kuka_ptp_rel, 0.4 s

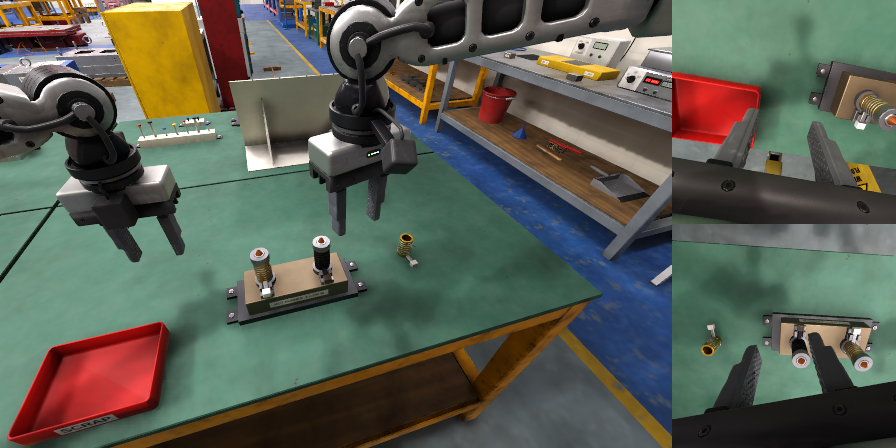R joints 125 32 -117 105 -63 77 44, 413 -121 1035, 0 -1 -100, -32 95 0, 48. L joints 98 38 -95 94 -84 90 -125, 475 166 983, 0 0 -100, -1 -100 0, 50. Torso joints 405. Base. Camera 122 -20 1286, 74 -18 -65, -24 -97 0

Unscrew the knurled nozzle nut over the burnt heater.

R: PTP_REL {A1 -0.02, A2 -5.90, A3 -5.99, A4 -6.58, A5 3.06, A6 -4.93, A7 34.93}
